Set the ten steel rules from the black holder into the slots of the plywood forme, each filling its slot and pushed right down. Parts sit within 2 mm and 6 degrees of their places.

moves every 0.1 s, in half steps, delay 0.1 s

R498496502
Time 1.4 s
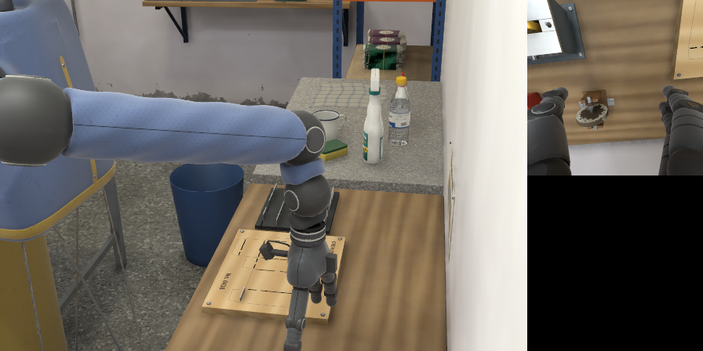C526 R514703513499600500537500593152t500408677i515590678m485590678e421582469

B500504500
B500515500
R500498506 B500529500
B500541500
B500551501
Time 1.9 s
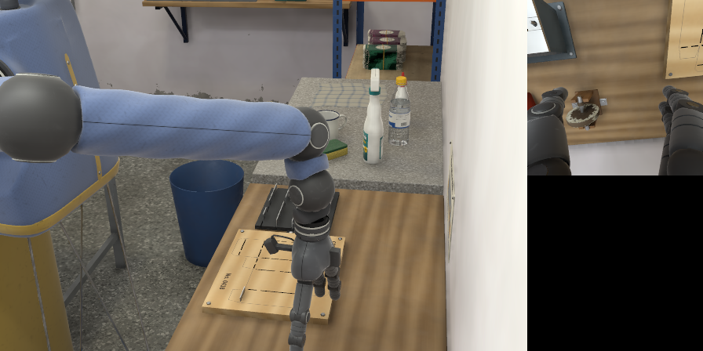C526 R517704521499600500537500593152t500408677i515590678m485590678e424582475

B500557501
B500559501
B500557501
B500551501
B500542501
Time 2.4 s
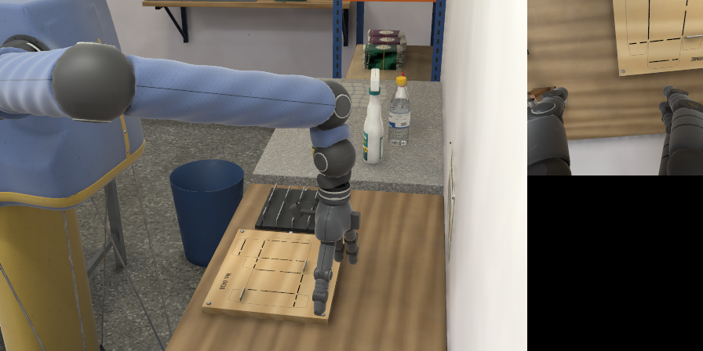C526 R529703551499600500537500593152t500408677i515590678m485590678e435582503

B500530500
B500516500
hold
hold
hold
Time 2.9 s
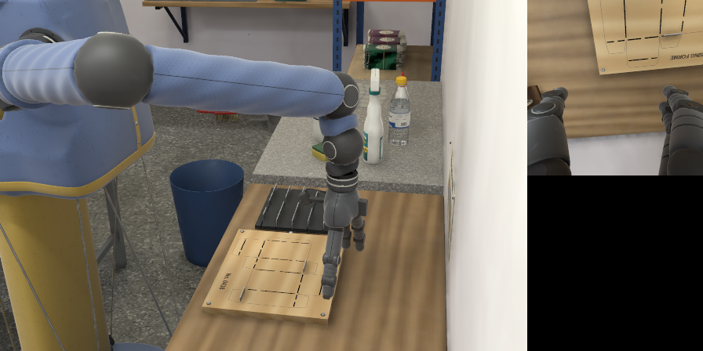C526 R533703561499600500537500593152t500408677i515590678m485590678e440582515

hold
hold
hold
hold
hold
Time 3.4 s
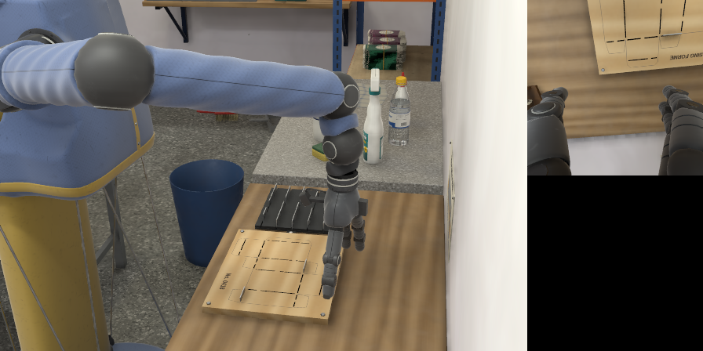C526 R533703561499600500537500593152t500408677i515590678m485590678e441582516

hold
R498496506
R495486518
R491476537500498500500
R481470570
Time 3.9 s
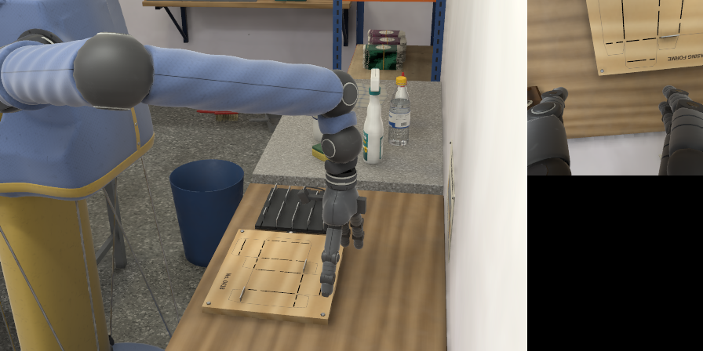C526 R532702563499600500537500593152t500408677i515590678m485590678e441581516

R473472600500496500500e522486520
R470482613e530488528
R471492616500496500500e536498529
R471498616500494500500e540504531
R471498618e545500537
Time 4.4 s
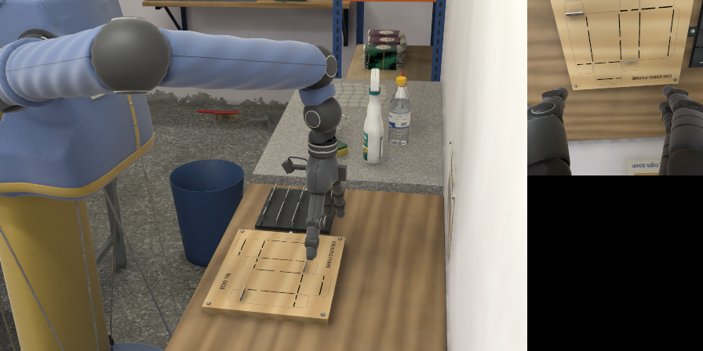C526 R525697590500600499533501594152t500408677i515590678m485590678e447578522

R469498617502496502500e545500541
R471498618502494502500e546478553
R471498616e547462565
R469496617500496500500e547472563
R469498617502496500500e549496561
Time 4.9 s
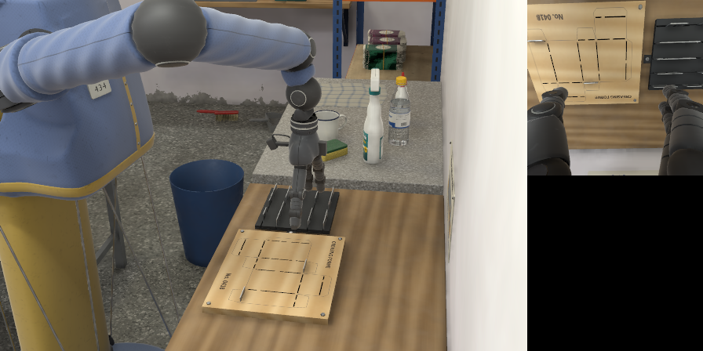C526 R517697622500600499529501596152t500408677i515590678m485590678e460572537

R471498616502496500500e551504562
R470498615502494500500e551504566
R469498617e551506572
R469498617500496502500e550504577
R469498617500494502500e548506583
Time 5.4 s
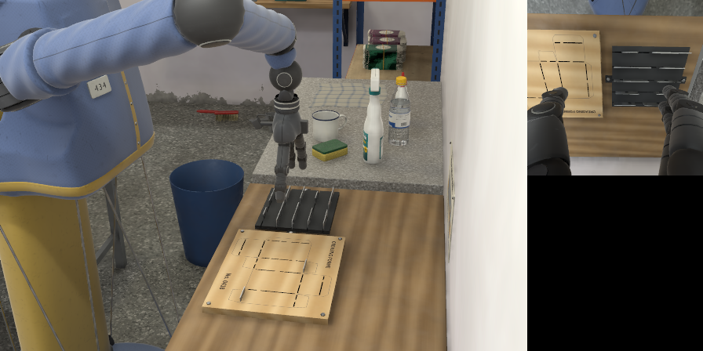C526 R509698654500600499525501597152t500408677i515590678m485590678e475570557

R470498615502496500500e542504581
R472498606502496500500e538506577
R478498578
R487498547502498500500
R494498521
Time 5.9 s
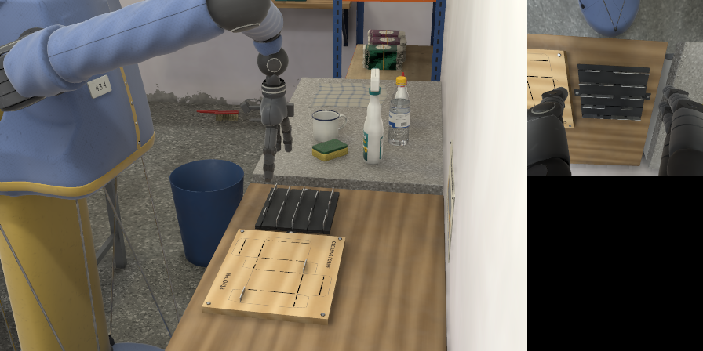C526 R502698680500600499522501598152t500408677i515590678m485590678e486570580

hold
R498498502500500500500
hold
Rt500504500i500496500m500496500
R498502500500496500500t500512500i500488500m500488500
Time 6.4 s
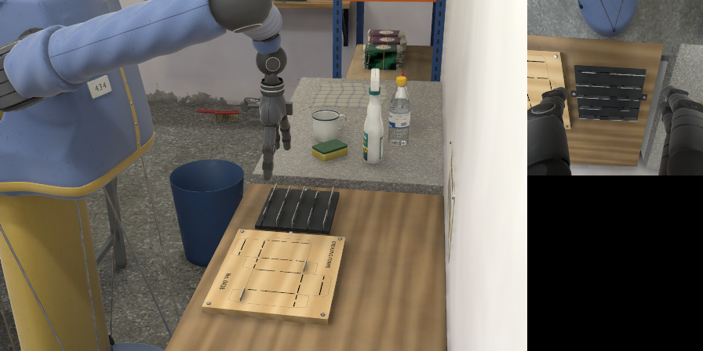C526 R502697681500600500521500598152t500408677i515590678m485590678e487571582

R498506498500488500500
R496510494500478500500t500510499i500490499m500490499
R493514490502470500500t500508499i500490499m500490499
R491516489502468500500t500507500i500489500m500489500
R491514487502466500500t500506500i500488500m500488500
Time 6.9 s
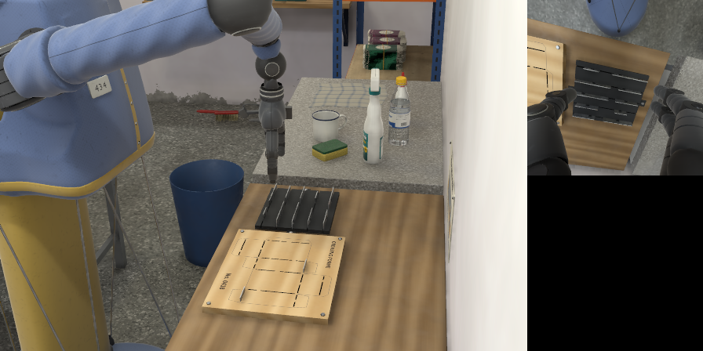C526 R501700679500600501503499600126t500424676i515573678m485573678e487572580

R493514488502464498500t500506500i500487500m500487500e495504484
R493516488502464500500t500507500i500488500m500488500e495502486
R493516488500466500500t500508500i500488500m500488500
R493516488502466500500t500508500i500488500m500488500
R491516489502464500500t500509500i500488500m500488500
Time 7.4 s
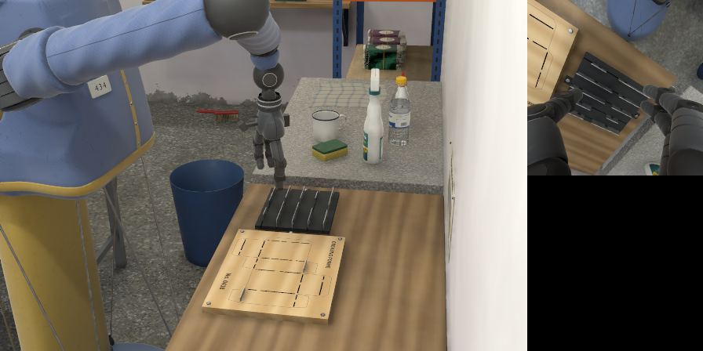C526 R499705675499600502470497595097t500435677i515555678m485555678e486573576

R491516489502464500500t500509500i500488500m500488500
R493514490500466500500t500510500i500488500m500488500
R493514488500466502500t500510500i500488500m500488500e497504492
R493516488500466502500t500511500i500488500m500488500e497504490
R493516488502466500500t500512500i500488500m500488500e495504488
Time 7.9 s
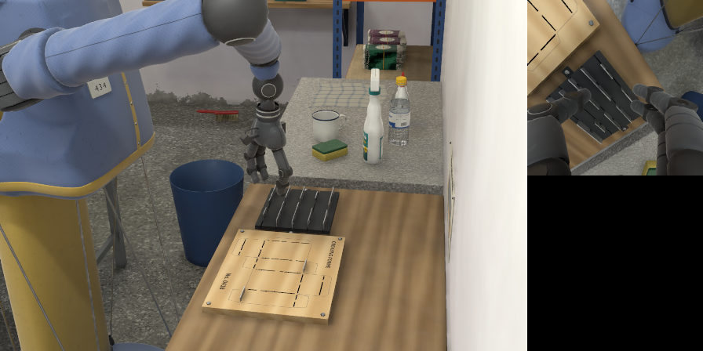C526 R497710671497600503439495579066t500449677i515537678m485537678e485574573

R493514488502464500500t500512500i500488500m500488500
R493514488500464500500t500512500i500488500m500488500
R493516488500466502500t500512500i500489500m500489500
R493516488500466502500t500512500i500495500m500495500
R493514488500464502500t500512500i500496500m500496500
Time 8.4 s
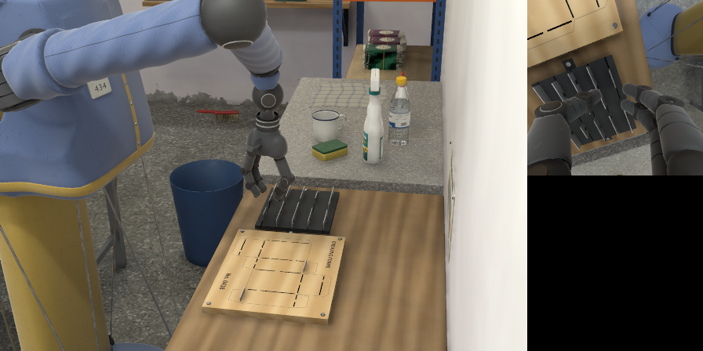C526 R495715667495600503417494555030t500467677i515520678m485520678e485575571

R493514488500464500500t500512500
R493516490500466500500t500503499i500496499m500496499
R493516490500470502500t500509496i500490497m500490497e502504500
R495512492500478502500t500503499i500498499m500498499
R498506496500486500500t500511497i500494498m500494498
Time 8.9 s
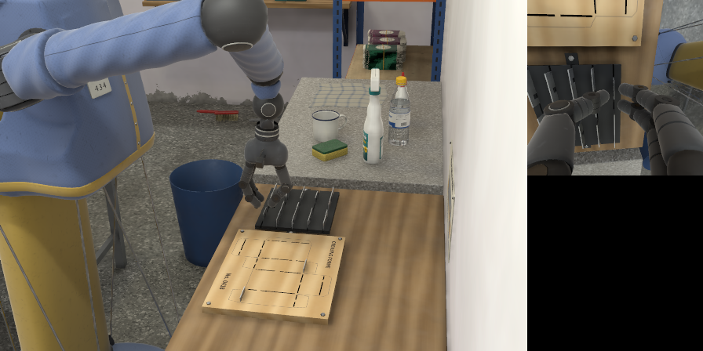C526 R494720664492600502404492526010t500480675i515513677m485513677e485576571

R498502500500492500500t500515494i500491496m500491496
R498498502500498500500t500497501i500503501m500503501
Rt500493504i500507503m500507503
hold
hold
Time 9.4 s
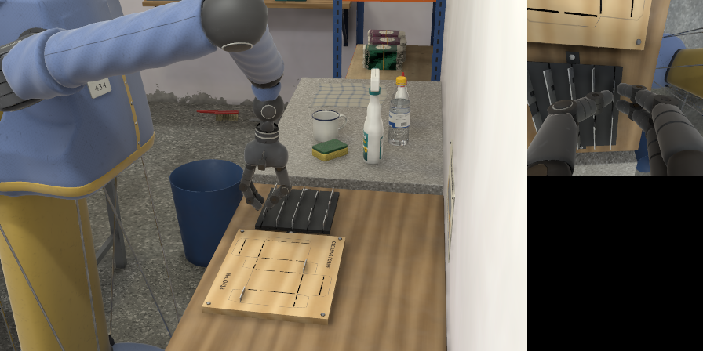C526 R494720663492600502403492521009t500483675i515514677m485514677e485576571

hold
R498498504
R498496506
hold
R498498502
hold
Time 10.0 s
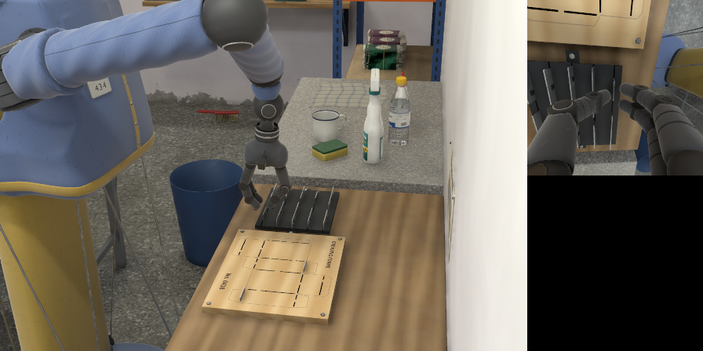C526 R493720664492600502403492521013t500481677i515517678m485517678e485576571

hold
R498512502
R500526502
R500528502
R498524504
R498512504
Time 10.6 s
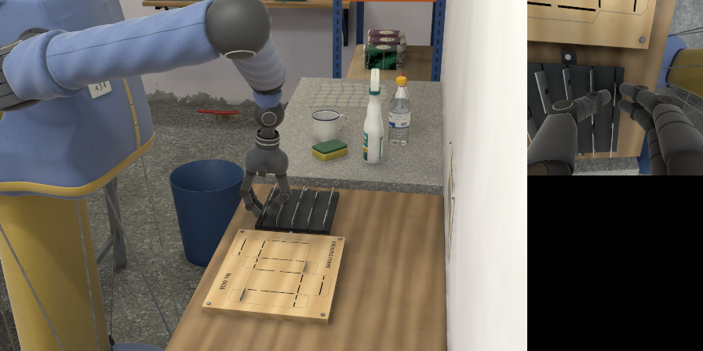C526 R494725663492600502403492521013t500481677i515517678m485517678e486580572

hold
hold
Rt500504500i500495500m500495500
R498500502t500505500
R498502502t500505500i500494500m500494500e500498502
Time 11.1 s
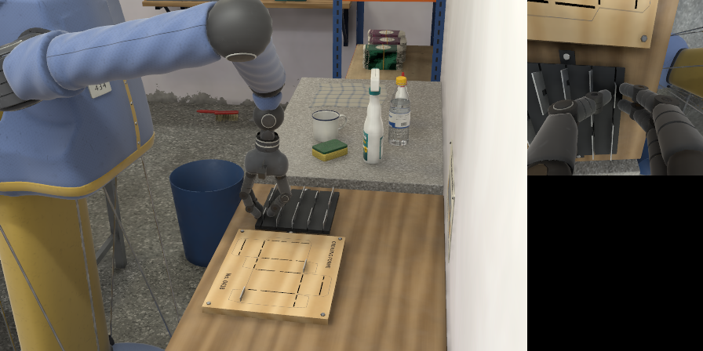C526 R494726664492600502403492521009t500483677i515515678m485515678e487581572

Rt500505500i500494500m500494500e500498502
Rt500504501i500494500m500494500
Rt500501501
Rt500508496i500493496m500493496
Rt500518490i500486492m500486492
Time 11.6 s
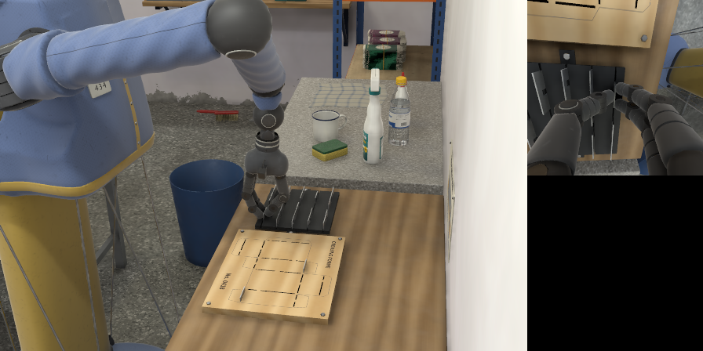C526 R494726664492600502403492521000t500488677i515509679m485509679e487580572

R498500502t500526485i500481489m500480489
R498490502t500524486m500481490
R498480502i500481491
R502470502m500480491
R508466499
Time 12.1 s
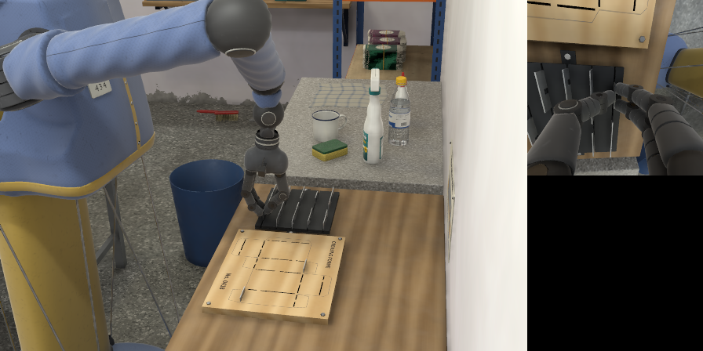C526 R494724664492600502403492521000t500490675i515508677m485508678e486579572

R516470499
R520478499
R514488499
hold
R500498502
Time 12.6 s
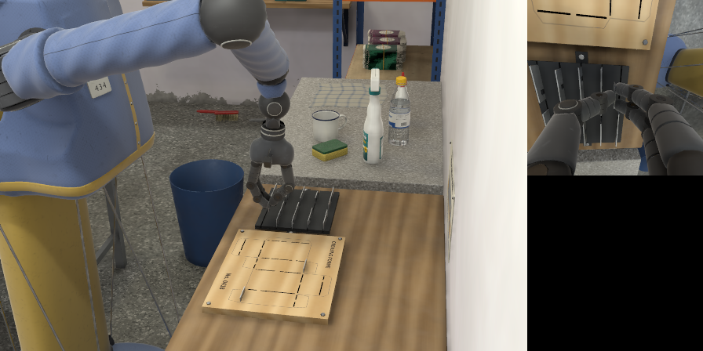C526 R497718663492600502403492521000t500490675i515508678m485508678e484575571

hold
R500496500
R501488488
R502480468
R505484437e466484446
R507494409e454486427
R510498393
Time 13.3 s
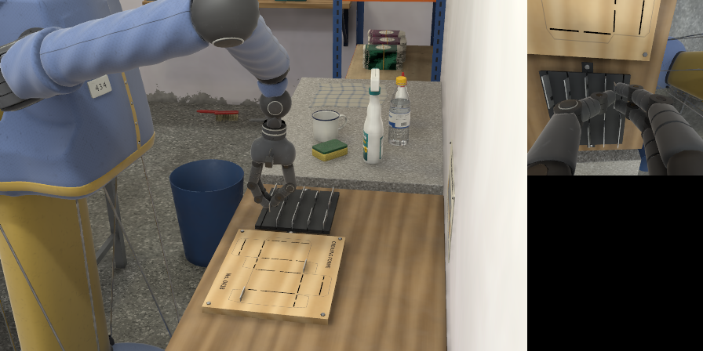C526 R498716655492600502403492521000t500490675i515508678m485508678e480572564

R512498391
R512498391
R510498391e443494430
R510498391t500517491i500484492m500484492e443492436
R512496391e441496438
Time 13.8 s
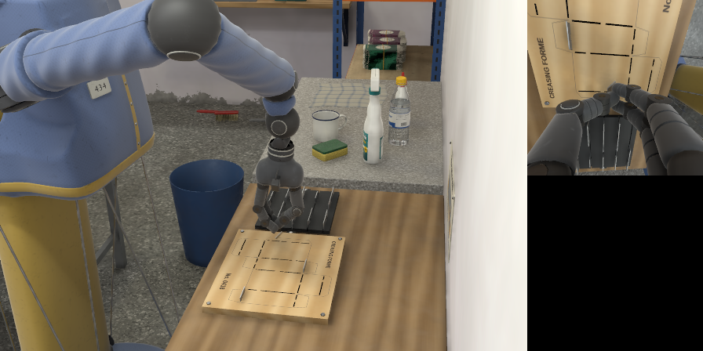C526 R501716624492600503403492521000t500496672i515504676m485504676e464571542

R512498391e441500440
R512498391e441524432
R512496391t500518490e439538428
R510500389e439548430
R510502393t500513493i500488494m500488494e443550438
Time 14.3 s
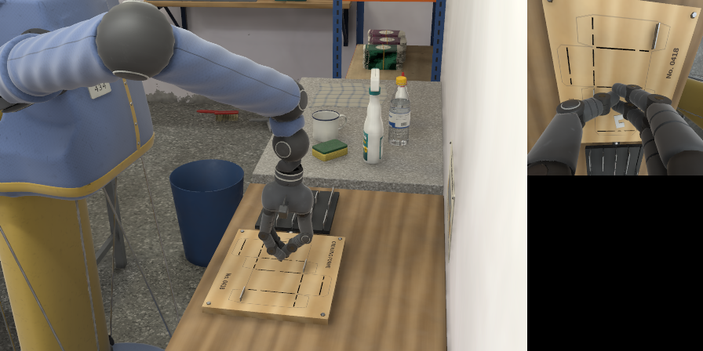C526 R505716593492600503403491521000t500496673i515504676m485504676e447574523

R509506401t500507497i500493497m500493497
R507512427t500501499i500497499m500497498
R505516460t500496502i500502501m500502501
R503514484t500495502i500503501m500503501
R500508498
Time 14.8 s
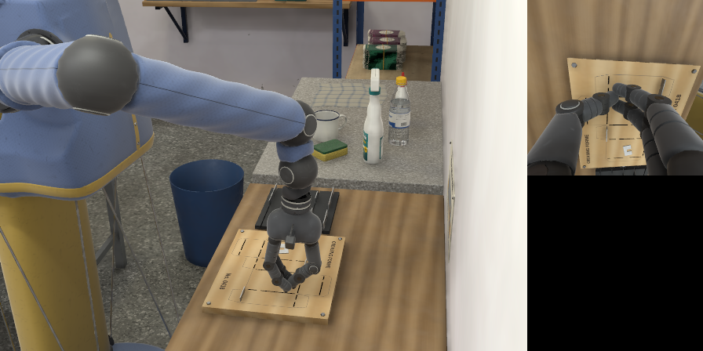C526 R507719570492600503403491521000t500494674i515505677m485505677e436582512

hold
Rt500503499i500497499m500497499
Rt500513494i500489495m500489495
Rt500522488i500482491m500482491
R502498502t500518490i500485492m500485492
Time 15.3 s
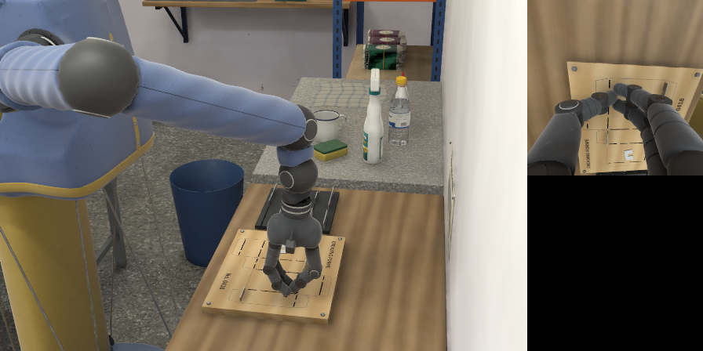C526 R507720569492600502403492521000t500493674i515505677m485505677e436582512

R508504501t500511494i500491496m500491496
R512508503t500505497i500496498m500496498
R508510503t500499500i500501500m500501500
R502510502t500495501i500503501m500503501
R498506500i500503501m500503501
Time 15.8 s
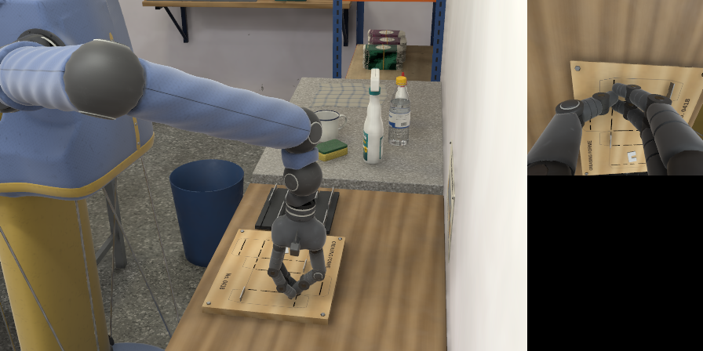C526 R509722569492600502403491521000t500494674i515505676m485505677e438584513

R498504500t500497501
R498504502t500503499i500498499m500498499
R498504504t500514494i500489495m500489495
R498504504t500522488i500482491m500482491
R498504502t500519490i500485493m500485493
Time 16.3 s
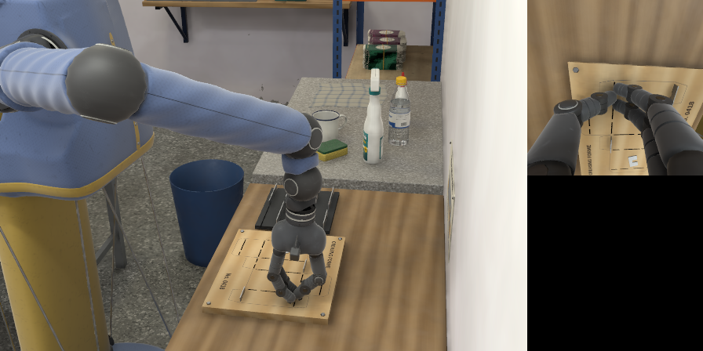C526 R509725569492600502403492521000t500493674i515505676m485505677e438585513

Rt500511494i500491496m500491496
Rt500505497i500496498m500496498
Rt500499500i500500501m500501500
Rt500495502i500504502m500504502
Rt500495502i500504502m500504502
R500488502t500478508i500522507m500522507
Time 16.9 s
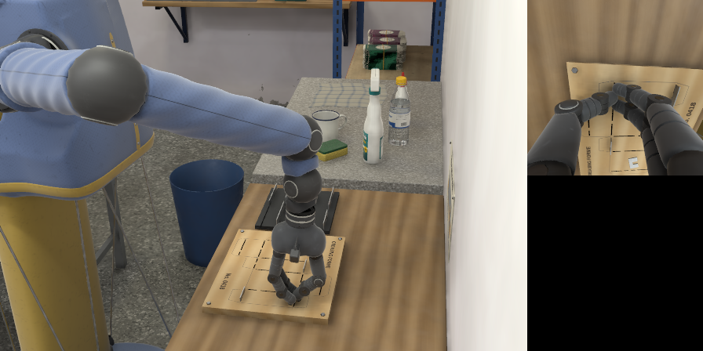C526 R509725569492600502403492521000t500492674i515505677m485505677e438586513

R498476506t500443510i500546509m500552509
R497466518498498498500t500431504i500574502m500578500
R497462536498496498500t500440495i500557498e507476512
R493460569500492498500i500543491m500539491e520474523
R491460597500488496500t500482494e532478532
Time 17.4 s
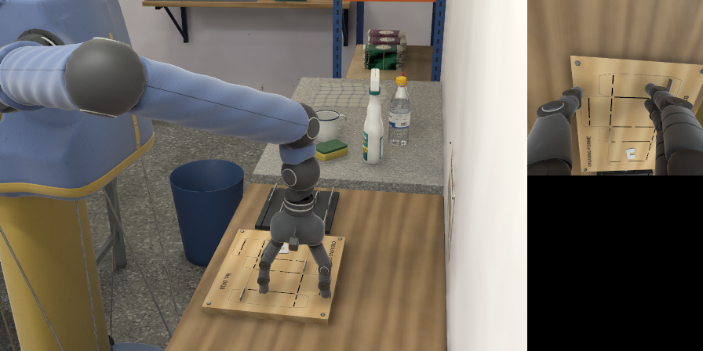C526 R509719573493600501402493520127t500424682i515571685m485576684e438582514

R490466613500486496500e541484535
R490474615500488496500i500504498m500502499e547486541
R490484615500488496500t500500499e554492546
R488494615500486496500t500502500e556498548
R488498613502486496500e556502554
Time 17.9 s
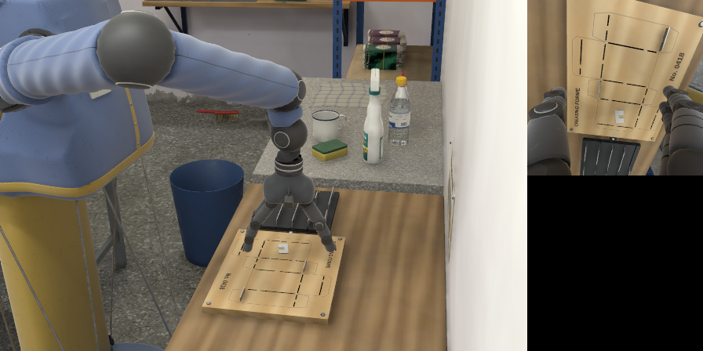C526 R507712601497600500400497508152t500406677i515591678m485591678e450576526

R490498605502488496500e552502552
R492496579502492498500
R493498547502494500500
R498498522
hold
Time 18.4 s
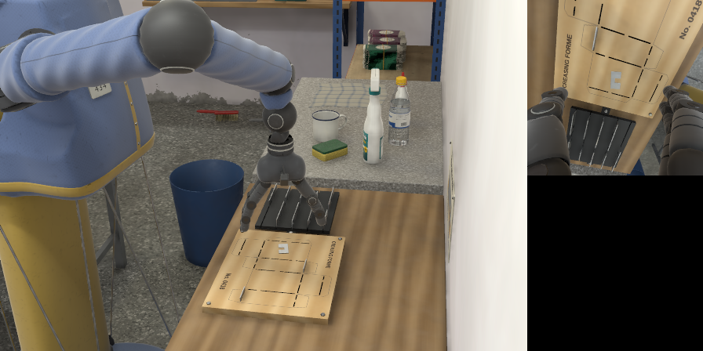C526 R505712625500600500400500499152t500408677i515591678m485591678e463575538

hold
hold
hold
hold
hold
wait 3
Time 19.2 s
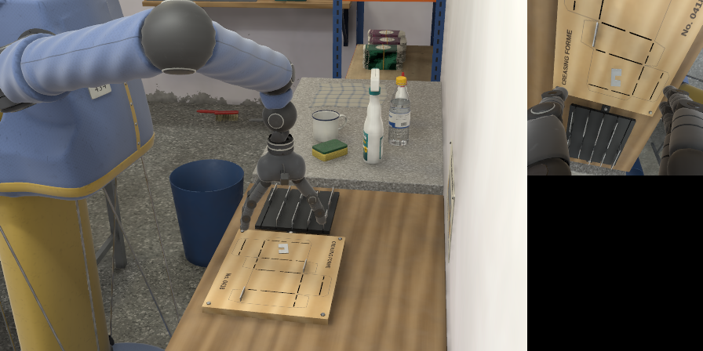C526 R505712625500600501400500498152t500408677i515591678m485591678e463576539

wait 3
R498500502t500504500i500495500m500496500
R498502502t500512500i500488500m500488500
R498504500t500512500i500488500
R498506500t500510500i500489500m500489500
R498508500t500508500i500489500m500489500
R500508500t500506500i500489500m500489500
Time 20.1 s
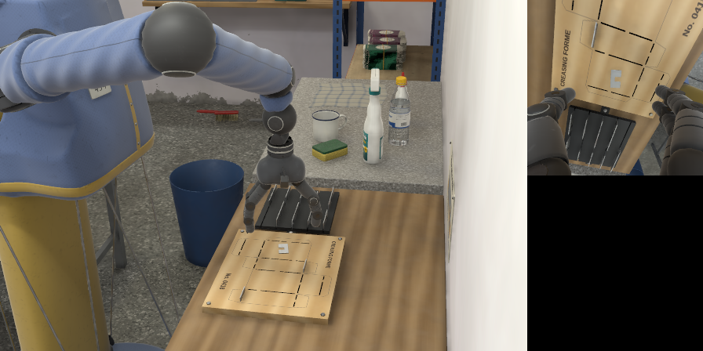C526 R505714625500600501400500498132t500422677i515576678m485577678e464577538

R500508498t500506500i500489500m500489500
R498508498t500506500i500489500m500489500
R498508500t500507500i500489500m500489500
R498506500t500507500i500489500m500489500
R498506498t500508500i500488500m500489500
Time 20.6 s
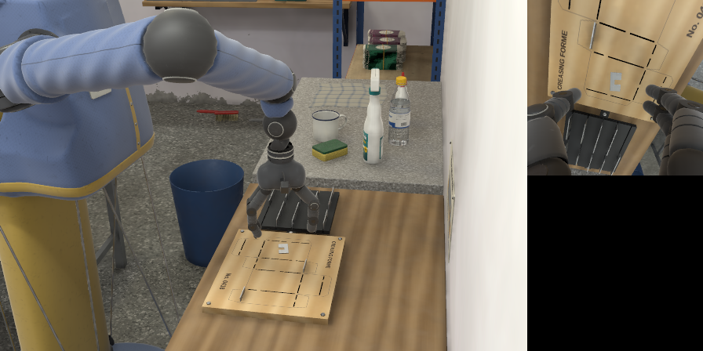C526 R505717624499600501400499498105t500432677i515559678m485560678e464579538

R498508498t500509500i500488499m500489500
R498508500t500509499i500488493m500489495
R498508500t500509499i500488487m500488489
R498508498t500509500i500488484m500488484
R498508498t500510498i500489488m500489486
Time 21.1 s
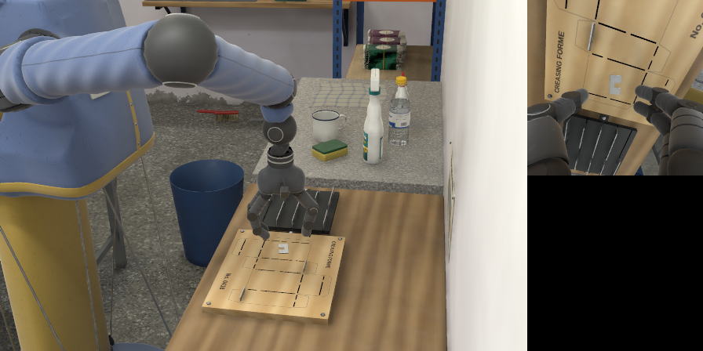C526 R504719623500600501400500498073t500445676i515539669m485541671e464581537

R498508498t500512491i500491494m500489492
R498508500t500512487i500497498m500496497
R500508500498500498500t500512484i500497499m500496499
R500508500t500511490i500498500e502504500
R498508498t500509495m500498500e500504498
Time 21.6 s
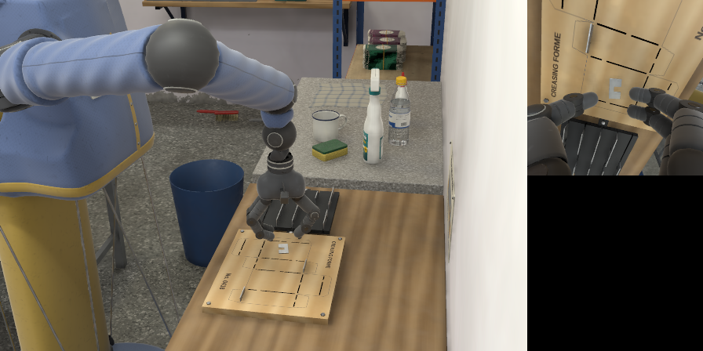C526 R504722622500600500400500498043t500464661i515530660m485530660e465583537

R498506498500500500500t500499504i500496499m500496499
R498506500t500494504i500499500m500499500
R500508500t500499499
R500506500
R498502502i500501500
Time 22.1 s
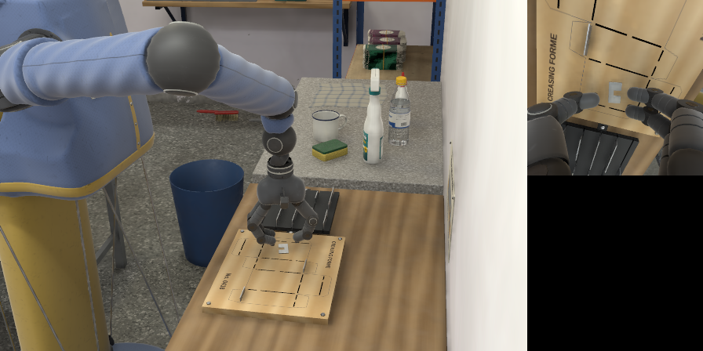C526 R504725621500600500400500498039t500466661i515527660m485527660e465584537

R498500502t500503499
Rt500503499
Rt500503500
hold
R498500502
R498508502
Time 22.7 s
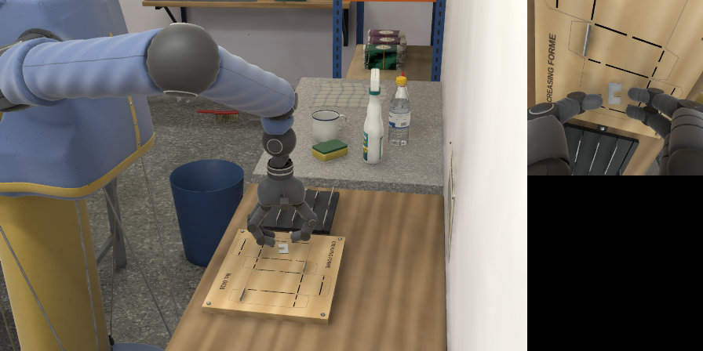C526 R504725621500600500400500498035t500470659i515528660m485528660e465585536

R500516502
R500518504
R500516504
R498510502
R498506502
